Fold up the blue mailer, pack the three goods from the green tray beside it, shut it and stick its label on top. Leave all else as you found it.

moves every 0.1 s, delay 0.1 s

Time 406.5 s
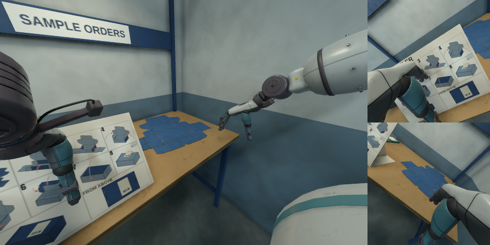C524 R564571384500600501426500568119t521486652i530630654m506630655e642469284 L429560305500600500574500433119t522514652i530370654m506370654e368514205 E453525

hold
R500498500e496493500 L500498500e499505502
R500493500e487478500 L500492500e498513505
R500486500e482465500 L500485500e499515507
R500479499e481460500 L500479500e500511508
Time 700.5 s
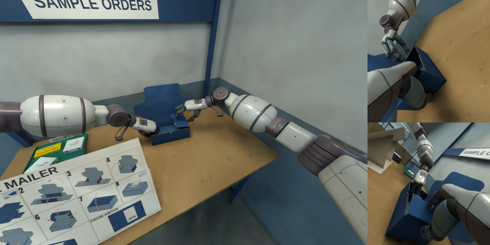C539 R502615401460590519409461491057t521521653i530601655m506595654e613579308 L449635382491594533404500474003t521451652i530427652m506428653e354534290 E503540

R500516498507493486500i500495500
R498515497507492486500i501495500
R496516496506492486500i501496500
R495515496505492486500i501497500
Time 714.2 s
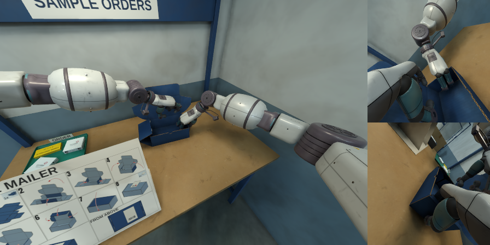C539 R505632400490594532405500469003t522550651i531573653m507574653e609572313 L481608400506595531411520459027t524474633i524408638m508445593e370527306 E503540

L511505511501501498500t500496502i501507497m500501497
L510506510501500498500t500500499i500500499m500500501
L509507509502500498500t501500498m500500501
L508508507i500497500
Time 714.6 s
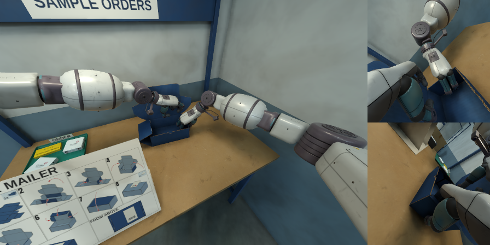C540 R505632400489594532405500469003t522550651i531573653m507574653e609572313 L485610405509594532411523460025t524473634i525411635m508446592e374529310 E503540

Rt507524490i498484494 L507508506
L506509504
L506509503
L506509502
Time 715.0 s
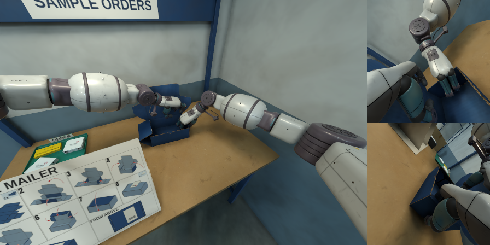C540 R505632400489594532405500469003t521550651i529573653m506574653e609572313 L488614407510594533411524460027t524475633i525409635m508445593e377531312 E503540

L505509503
L503508502
hold
hold
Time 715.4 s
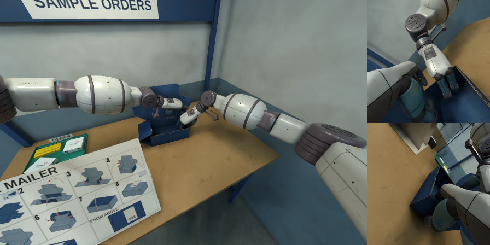C540 R505632399489594532405500469003t521550651i529573653m506574653e609572312 L490617408510594533411524460027t524475633i525409635m508445593e378533313 E503540

hold
L498505500e499498499
L497510499500498500500
L497513499
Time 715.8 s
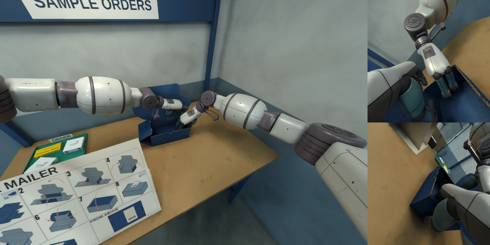C539 R505632400489594532405500469003t521550651i529573653m506574653e609572313 L489619407510594534412524459027t524475633i525409635m508445593e378532313 E503540

Ri500485494m500491495 L498512500
L499511501
L500509501
L500510500
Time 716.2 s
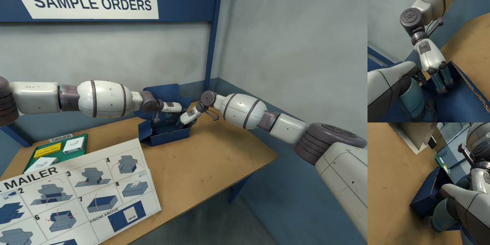C539 R505632400490594532405500469003t521550651i529573653m506574652e609572313 L489622407510594534412524459027t524475633i525409635m508445593e378535313 E503540

L499512500
L499515500i500500501
L500516501
hold
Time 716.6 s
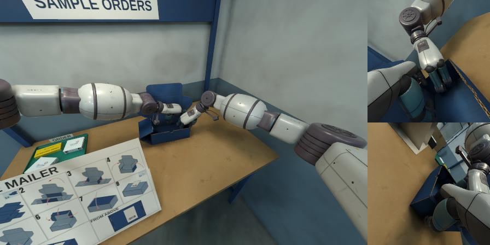C539 R506633400490594532405500469003t522549652i529572653m506573651e609572313 L489625408511593535413526459028t524475633i524407635m508445593e378537314 E503540

L500511501i500502501
Rt507526489i500486495m500494497
Li501504501
hold
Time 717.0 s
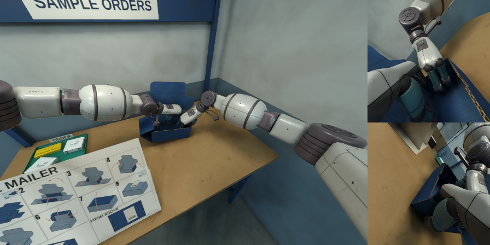C539 R506632400489594532405500469004t522548652i529572653m506572651e609572313 L489625408512593535413527459029t524475633i524406635m508445593e378538313 E503540

Li501505500
Li501506500
hold
Li501506500
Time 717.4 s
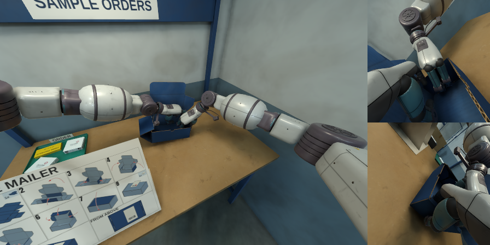C539 R506632400489594532405500469004t522548652i529572653m506572651e609572313 L489625408512593535413527459028t525475633i524407635m508445593e378538313 E503540

hold
Li501506500
L499510501e506496504
L499503501
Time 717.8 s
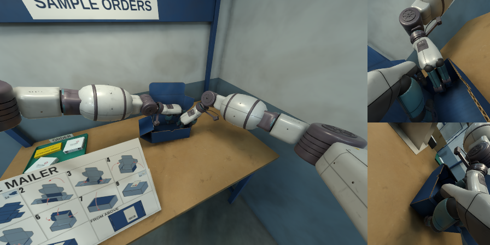C539 R506633400490594532405500469004t522548652i529572653m506572651e609572313 L489625408512593535413527459027t525475633i524409635m508445593e378537314 E503540

L499493500
L501486501
L504482502
L504488502i500497500
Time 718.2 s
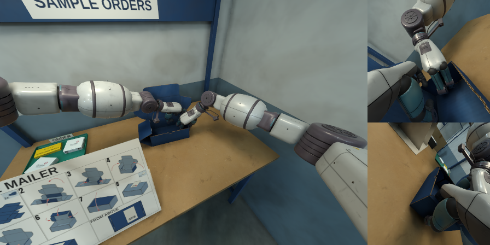C540 R505633399490594532405500469003t522550651i529573653m506574652e609572313 L489620407510594534412524459025t525475633i525414635m508445593e378533313 E503540

L502495501i499496500
Li499496500
hold
hold
L500504501
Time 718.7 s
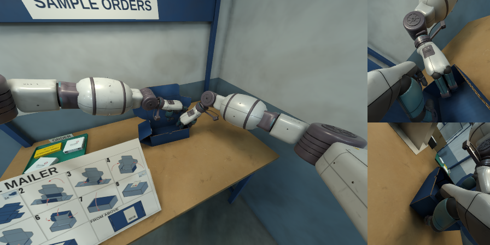C539 R505633399490594532405500469003t522550651i529573653m506574652e609572313 L490619408509594534412524459027t524475633i525409635m508445593e379533313 E503540

L501507501
L501509500e504502503
L501509500
L500509500
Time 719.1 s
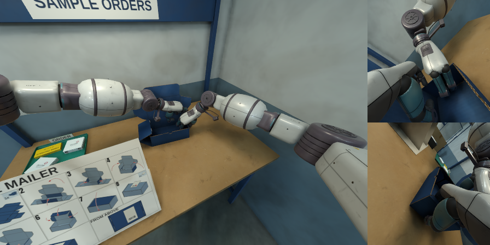C540 R505633399490594532405500469003t522550651i529573653m506574652e609572313 L490621408509594534412524459027t524475633i525409635m508445593e379534314 E503540

L500509500
L499509500
L500509500
hold
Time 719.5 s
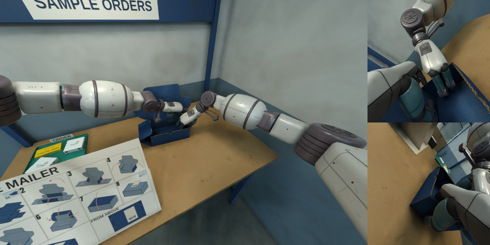C539 R505633400490594532405500469003t521550651i529573653m506574652e609572313 L490622408511593534412525459027t524475633i525409634m508445593e379535314 E503540

hold
hold
L500512500i500500502
L500516500
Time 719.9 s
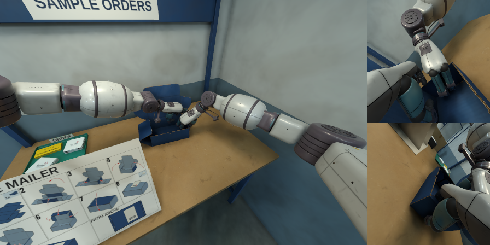C539 R505633400490594532405500469003t521550651i529573653m506574652e609572313 L490622408511593535413526459027t524475633i525409634m508445593e379535314 E503540

L499520500
L499523500
L499523500i500502503
Li500503504
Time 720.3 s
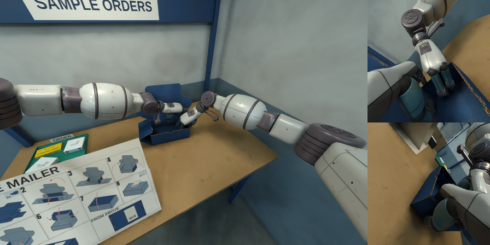C539 R506633400490594532405500469004t521549651i529573653m506574652e609573313 L490623409513593536413528459029t524475633i524406633m508445593e379537314 E503540

Li500504504
Li500505504
hold
Li500506504
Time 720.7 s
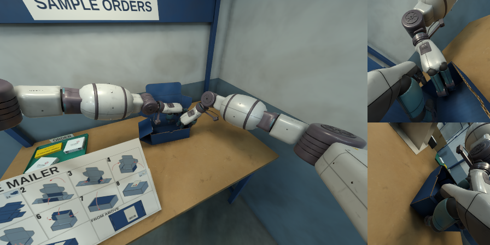C539 R506633400490594532405500469004t521550651i529573653m506574652e609573313 L490623409514592536413529459028t524475633i524407634m508445593e378537314 E503540

hold
Li501506504
hold
hold
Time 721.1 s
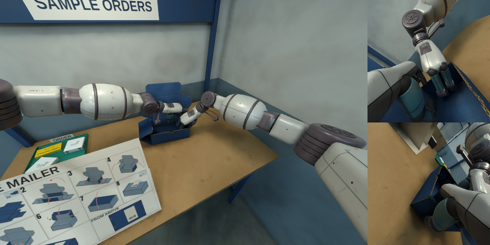C539 R506633400490594532405500469004t522549652i529573653m506573651e609573313 L490625408512593535413527459026t524475633i525412637m508445593e379538314 E503540

R499505500 Li500502501
R499506500t504526489m501496499 L500503501i500499500
R499507500 Li499497499
R499508500 L499504500i500496499
